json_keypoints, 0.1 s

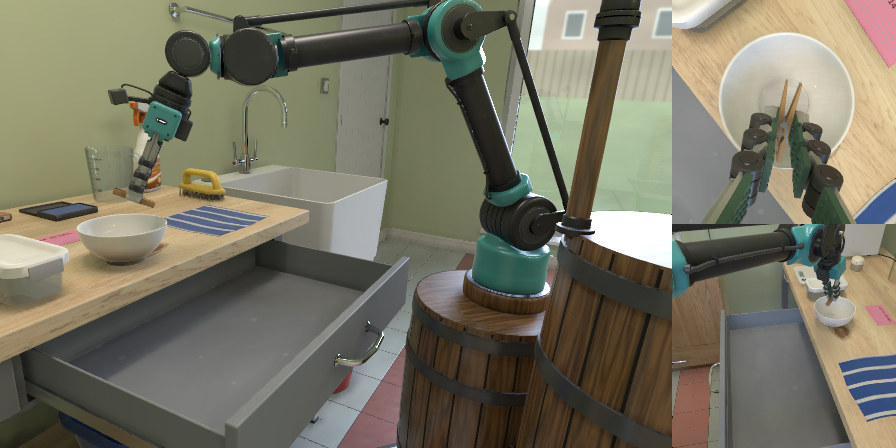R 257 774 285, 2 39 -92, 100 -6 0, 11. Camera -598 694 465, 91 -32 -28, -32 -95 5
{"arm": {"points": [255.0, 727.3, 395.8, 242.0, 774.8, 285.3, 272.9, 773.0, 285.2]}}

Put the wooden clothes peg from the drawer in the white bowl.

{"arm": {"points": [263.2, 738.8, 396.8, 256.3, 787.8, 287.0, 276.2, 786.4, 287.0]}}
